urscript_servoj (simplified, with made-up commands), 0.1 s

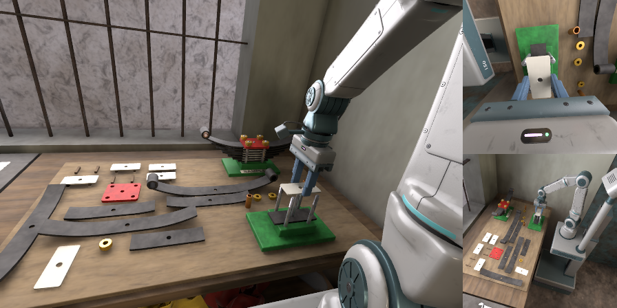R joints 24 1 11 133 0 45 -103, 374 -70 162, 0 0 -100, 100 1 0, 44. Torso joints 495. Base. Camera -32 256 462, 86 -27 -44, -25 -96 11
servoj([0.4156, 0.0215, 0.1967, 2.3291, 0.0000, 0.7897, -1.8038])
rq_move(153)
set_torso([0.495])
set_base([0.000, 0.000, 0.0000])

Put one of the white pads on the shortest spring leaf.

servoj([0.4126, 0.0448, 0.1971, 2.3457, -0.0067, 0.7498, -1.7957])
rq_move(161)
set_base([0.000, 0.000, -0.0006])
